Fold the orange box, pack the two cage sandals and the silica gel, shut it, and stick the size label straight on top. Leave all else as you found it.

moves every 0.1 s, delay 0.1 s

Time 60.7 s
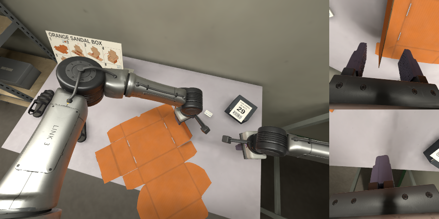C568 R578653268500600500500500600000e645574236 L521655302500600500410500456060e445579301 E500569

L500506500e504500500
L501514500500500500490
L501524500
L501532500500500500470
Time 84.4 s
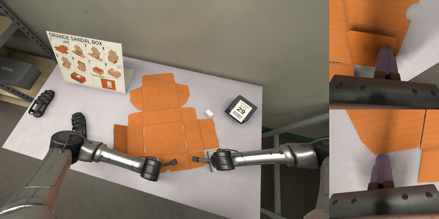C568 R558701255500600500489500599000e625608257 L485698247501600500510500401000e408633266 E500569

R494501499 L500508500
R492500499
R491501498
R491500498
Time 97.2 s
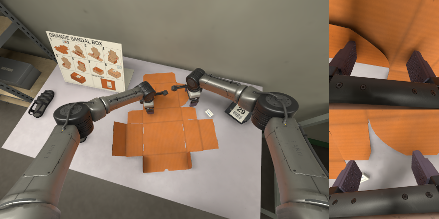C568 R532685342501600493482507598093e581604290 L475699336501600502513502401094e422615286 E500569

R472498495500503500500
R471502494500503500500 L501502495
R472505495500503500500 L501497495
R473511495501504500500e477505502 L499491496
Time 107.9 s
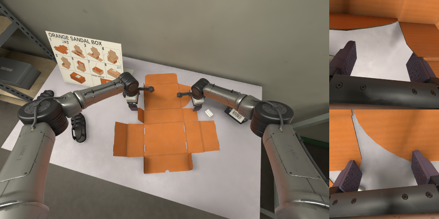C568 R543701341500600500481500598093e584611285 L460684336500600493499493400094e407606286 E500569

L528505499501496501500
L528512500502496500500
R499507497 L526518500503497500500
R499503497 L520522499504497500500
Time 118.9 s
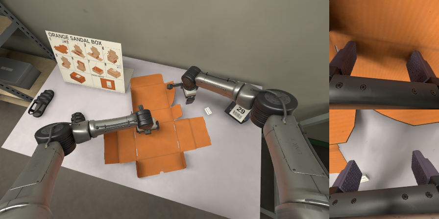C568 R529684345500600500474500597094e580602291 L475700299500600500598500518094e403625271 E500569

R495518499500497500500 L500511500
R497509500
R500502500 L500511500
hold
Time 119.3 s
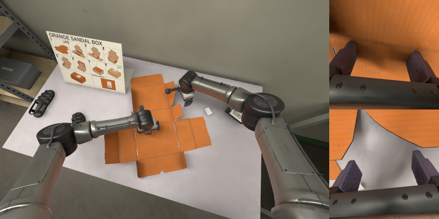C568 R526690344500600500469500595094e575606290 L475701299500600500598500518094e404626271 E500569

hold
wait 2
R502499500
R503499500
hold
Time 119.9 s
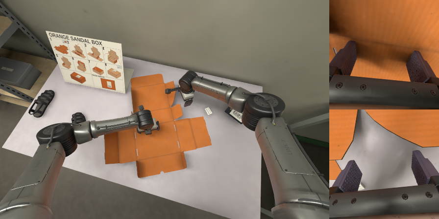C568 R527690344500600500469500595094e576606290 L475700299500600500598500518094e404626271 E500569

hold
hold
R489494497497502499500
R476489495494503498500
R471487495495503499500
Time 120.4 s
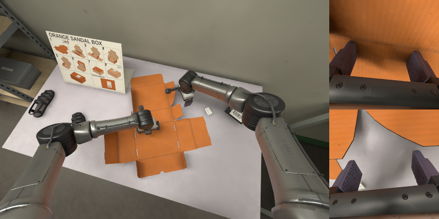C568 R525689344501600498470502596094e574606291 L475700299500600500598500518094e404626271 E500569

R476488495497503499500
R476492494498503499500
R474495494499504500500
R473500494500504500500e480500502
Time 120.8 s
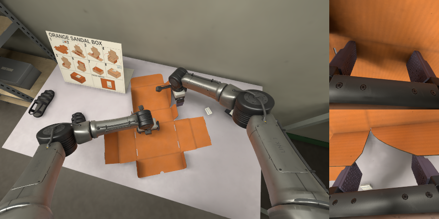C568 R512684341502600493476508597093e564605293 L475700299500600500598500518094e404626271 E500569

R473506494501503500500e478502500
R474512495502503501500
R476518494502503501500
R480522495503503500500
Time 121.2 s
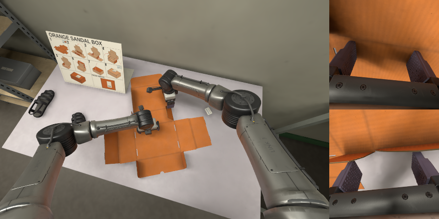C568 R501687339501600494481506598093e554608292 L475700299500600500598500518094e404626271 E500569

R485525496503502500500
R491523498503501501500
R496518499
R500510499502500500500
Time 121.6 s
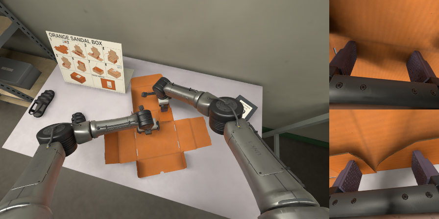C568 R494697338500600498483502599093e547613288 L475700299500600500598500518094e404626271 E500569

hold
hold
hold
hold
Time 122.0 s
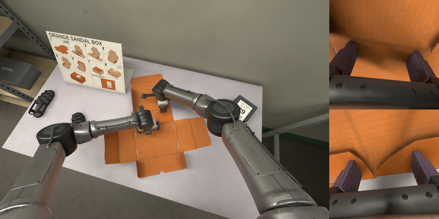C568 R494698338500600499483501599093e547614288 L475700299500600500598500518094e404626271 E500569

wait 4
R502500499
R503494499
R505485500500498500500
R508473502
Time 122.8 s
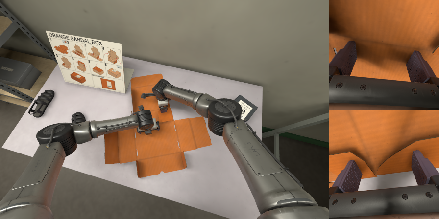C568 R494696337500600500483500599094e548613289 L475700299500600500598500518094e404626271 E500569

R511465503e527478511 L500510500
R516458503e531473513 L500502500
R519456503500501500460e532473511 L500492500
R515466504500508500460 L500480500
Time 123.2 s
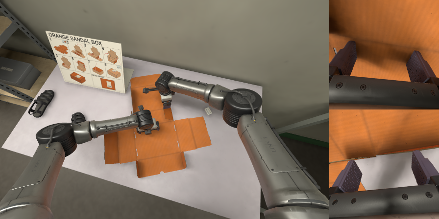C568 R501678339500600500482500598094e562602294 L475699299500600500598500518094e403625271 E500569

R509480504500516500460 L499472501500500500466
R507485504499526500461 L494467507e490483509
R510481505499533500500 L490464515e488479511
R511478507500536500500 L483471530e488479509
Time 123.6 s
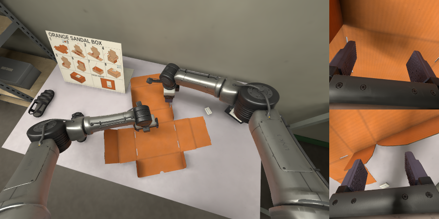C568 R505669341500600500518500598061e568598295 L473685302500600500598500518093e399619275 E500569

R511479506500537500500 L476481541e490481507
R510479506500537500500 L472487545e493482508
R511479506500536500500 L471488546
R511478506500536500500 L472487547
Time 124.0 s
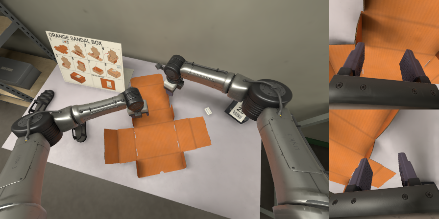C568 R509660343500600500566500575049e573594296 L462678321500600500598500518060e395611278 E500569

R511479506499537500500 L473487546
R511479506499537500500e509489501 L473487545
R511479506500537500500 L474488543
R512479506500537499500 L480492534
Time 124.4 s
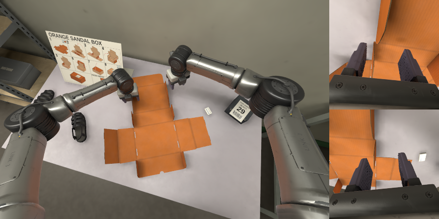C568 R514651346500600500596500529049e578591296 L450673340500600499598500518060e397606282 E500569

R511480505500535500500 L487497521
R508483504500529500500 L494501509
R506488503500521500500 L499502503
R503494502500511500500
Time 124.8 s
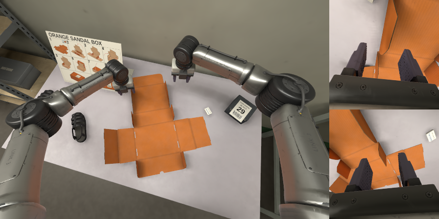C568 R518643348500600500599500487049e580588296 L447672346500600500598500518060e398605283 E500569

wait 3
R500500500500500500500
hold
L500504500500500500495
L499510500
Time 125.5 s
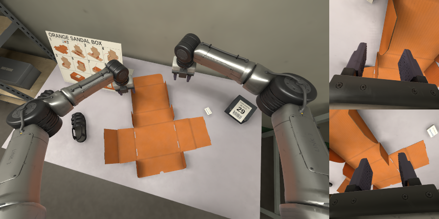C568 R518643348500600500599500483049e581588296 L447672346500600500598500518060e399605283 E500569

L500518499500500500480
L500526499
L500529500500500500470
L500528500e511509500
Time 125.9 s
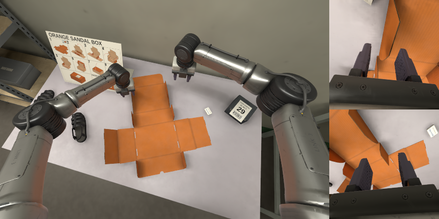C568 R518643348500600500599500483049e581588296 L447681346500600499598500518037e402610282 E500569

L500522500
L500514500
L500508500
hold
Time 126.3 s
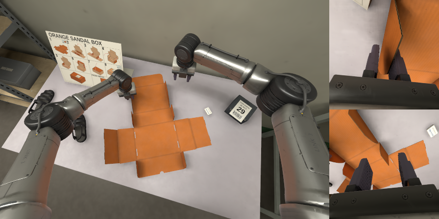C568 R518643348500600500599500483049e581588296 L447689346500600500598500518020e405612282 E500569

L500501500
L500500500500500500480
hold
hold
hold
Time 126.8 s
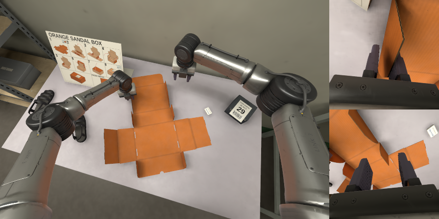C568 R518643348500600500599500483049e581588296 L447690346500600500598500518020e405612282 E500569

hold
hold
hold
hold
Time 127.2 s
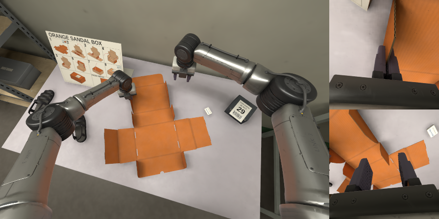C568 R518643348500600500599500483049e581588296 L447690346500600500598500518001e405612282 E500569

R503500500500501500500 L504500502500501500500
R508500499500502500500 L508500504500502500500
R516500498500503500500 L516500506500503500500
R522500496500505500500e519497495 L523500509500505500500
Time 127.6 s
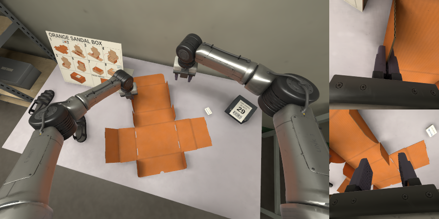C568 R522643347500600500598500481049e584588295 L450690347500600500599500516001e409613284 E500569

R528501496500506500500e523496493 L529500511500506500500
R531500496500507500500 L532500512500507500500
R529501495499507500500 L530500512500506500500
R524501496499505500500 L526500510500505500500
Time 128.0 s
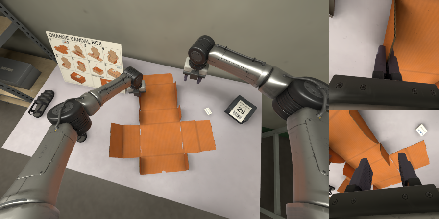C568 R534643346500600500596500471049e594588291 L463690352500600500600500506001e423613288 E500569

R517500497500504500500 L518500507500504500500
R511499499 L512500504501503500500
R505500499500501500500
hold
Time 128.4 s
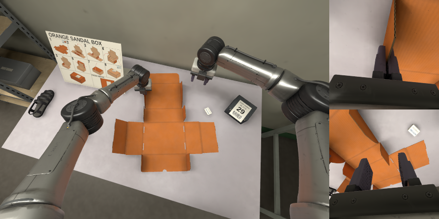C568 R539643345500600500595500468049e598588289 L468690354500600500600500501001e429613289 E500569

R500500500
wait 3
R499500500
R498501500
hold
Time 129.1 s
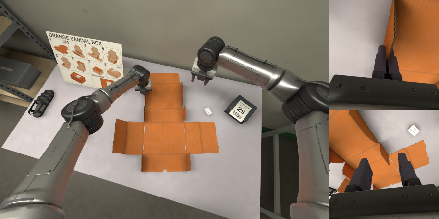C568 R539643345500600500595500468049e598588289 L468690354500600500600500501001e430613289 E500569

hold
L500500500500500500500
hold
R500499500499504500495 L501496499504500500500
R499497500498510500500 L501489496510500500500
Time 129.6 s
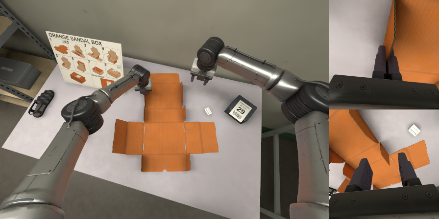C568 R539643345500600499594500466049e597588289 L468689354500600502600500502001e428613289 E500569

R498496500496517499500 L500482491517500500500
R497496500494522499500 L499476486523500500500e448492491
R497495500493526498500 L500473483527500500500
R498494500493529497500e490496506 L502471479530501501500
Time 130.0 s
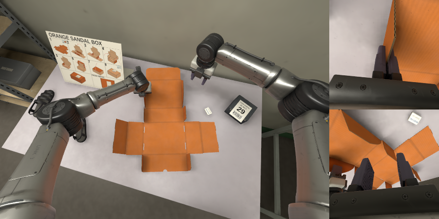C568 R538641345500600491579494439044e595588291 L468680349499594533600500502001e408610285 E500569

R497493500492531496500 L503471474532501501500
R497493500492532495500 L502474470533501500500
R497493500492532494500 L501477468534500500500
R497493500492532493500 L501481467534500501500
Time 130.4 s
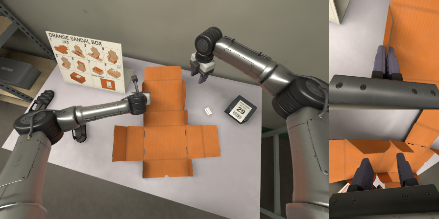C568 R536638345500598480542481411044e590587293 L469668336499568573600500502003e395614276 E500569

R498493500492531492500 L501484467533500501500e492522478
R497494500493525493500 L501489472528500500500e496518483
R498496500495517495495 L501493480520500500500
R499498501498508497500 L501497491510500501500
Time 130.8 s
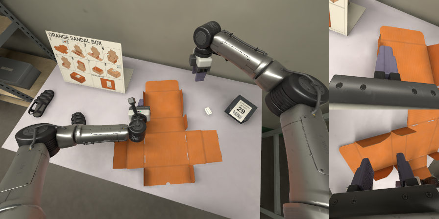C568 R535636345500595469505470405044e585586295 L469663325499534594600499501000e393621268 E500569

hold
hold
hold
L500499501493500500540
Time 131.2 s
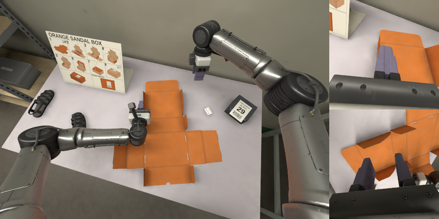C568 R535636345501595469503469405039e585586295 L469663324499532595600500501000e393622268 E500569

L499498503485499499540
L498496506477498499540e496483512
L498495506470498499540e498478516
L499496507467498499540e500477517
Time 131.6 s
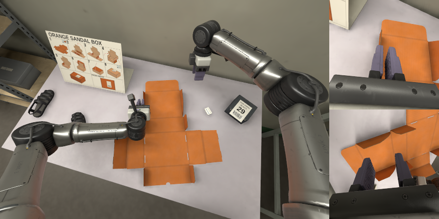C568 R535636345501595469503469405039e585586295 L469661325498555584600500503013e392618270 E500569

L499499507466498499540e504479517
L499509512466498499534e509484517
L499517517466499498500e515489517
L499522520466500498500e522493518
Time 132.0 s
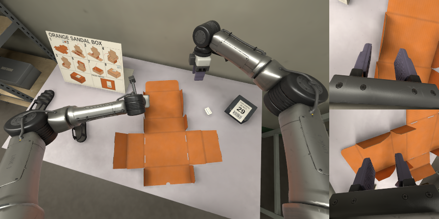C568 R535636345501595469503469405039e585586295 L468665331497591542600501506053e395609279 E500569

L499523520467500498500
L500518517473500498500
L500513511480500498500
L500507505490500499500
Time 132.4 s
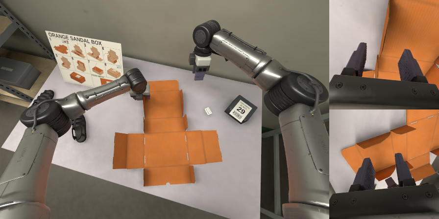C568 R535635345501595469503469405039e585586295 L468672338500600503600500505060e407608285 E500569

hold
hold
hold
L499506500500500500490
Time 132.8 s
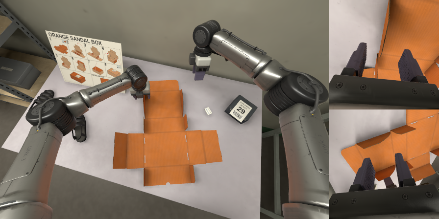C568 R535635345501595469503469405039e585586295 L468673339500600500600500505060e408608286 E500569

L499514500500500500470
L500524499
L501530499500500500460
L500533499500499500463
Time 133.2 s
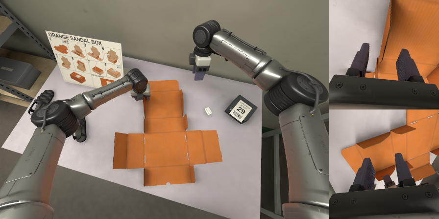C568 R535635345501595469503469405039e585586295 L468682339500600500600500505042e411613284 E500569

L499531500
L500524500
L500515500e506503500
L500506500
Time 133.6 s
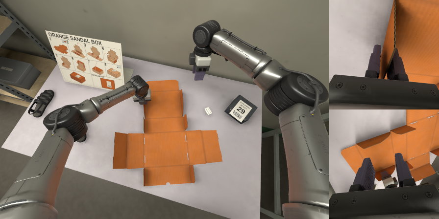C568 R535635345501595469503469405039e585586295 L467693338500600500600500506014e415617283 E500569

L500501501
hold
L500500500500500500485
hold
hold
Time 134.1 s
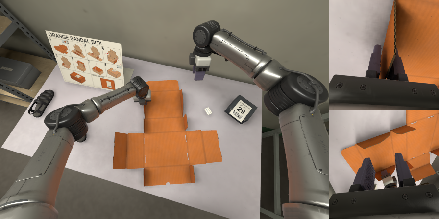C568 R535635345501595469503469405039e585586295 L467693339500600500600500506014e415617283 E500569

hold
hold
hold
hold
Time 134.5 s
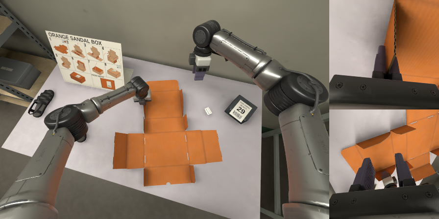C568 R535635345501595469503469405039e585586295 L467693339500600500600500506001e415617283 E500569

hold
R500495498499500500510 L501488497505500500500
R500489495497500500500 L501474494510500501500
R500482492496500500500 L500459491516500501500
R500478490495499499500e504486501 L500448489520500501500
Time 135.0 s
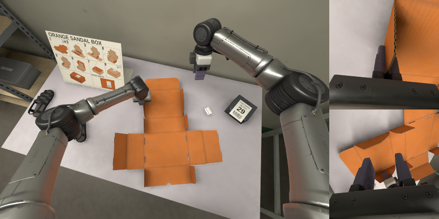C568 R535631343501594466503466406044e586585295 L468683336499599514600500506001e406613282 E500569

R501476489495499499500e505479502 L501443484523500501500
R501476489494499500500e505477502 L501445480523500502500
R501476488494499500500e505478501 L502446476522500502500
R501475488494499500500e504478501 L502447473522501502500
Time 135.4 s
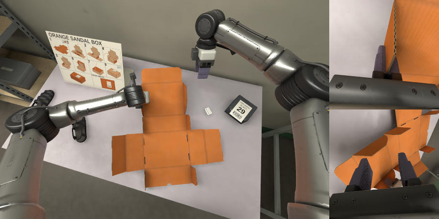C568 R536621338502591459504459409049e588576295 L468659328497589546600500506001e393607279 E500569

R501475489494499500500e505477499 L502449470523501502500
R501476489494500500500e503477500 L502451468523500501500e494498497
R500476489494500499500e502477500 L503453465522500501500e497497499
R501476490495499499500e501477499 L502455464521500502500e503498502
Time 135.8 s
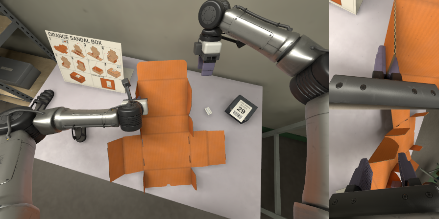C568 R536610333503587451504451413049e590565295 L469637314496569573600499506001e389604278 E500569

R501480492496499500500e501481499 L502464469518500502500e506500504
R501486493497500500500e501487499 L502476477513500501500e508502504
R500492496498500500500 L501487488507500501500
hold
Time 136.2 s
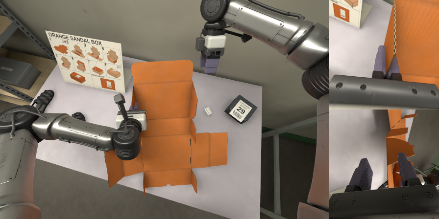C568 R536604330503585447505447415049e590560295 L469626304496553584600499505001e391604279 E500569

hold
hold
R492501498500500500495e494494502
R483502497e489490503
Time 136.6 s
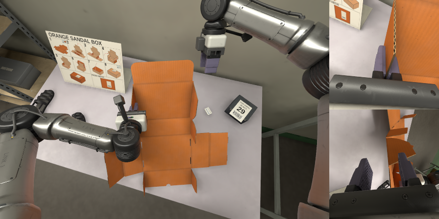C568 R535604330503585447505447415049e589559295 L469626304495553584600500506001e391604279 E500569

R472502495e483493505
R465502494e478499507
R462502494e474502508
R462501496500500500480e473503507
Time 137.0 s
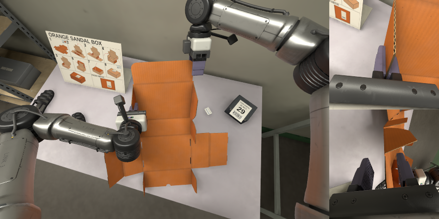C568 R521605328504585447505447415044e580557298 L469626304495553584600500506001e391604279 E500569

R469501499e475501506
R478501500500500501464
R489501501
R496502502
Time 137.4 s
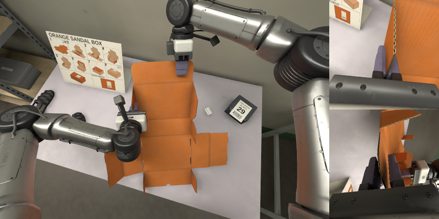C568 R512605328503585447505447415013e573558300 L469626304495553584600500506001e391605279 E500569

hold
hold
hold
R500509508506501500500 L500507507497500500500
